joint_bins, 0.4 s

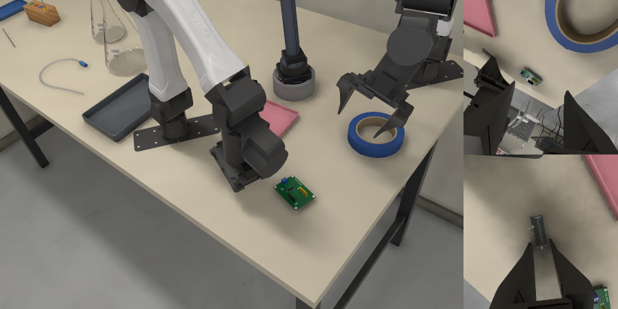R joints 28 4 129 57 85 12, 203 -198 14, -19 -1 -98, -26 97 4, 27. L joints 41 -5 116 41 70 2, 260 45 110, 11 -55 -83, 72 62 -32, 75. Camera 798 -251 678, -68 6 -73, 21 97 -11

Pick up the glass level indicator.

128 128 128 128 128 128 72 128 128 128 128 128 128 255
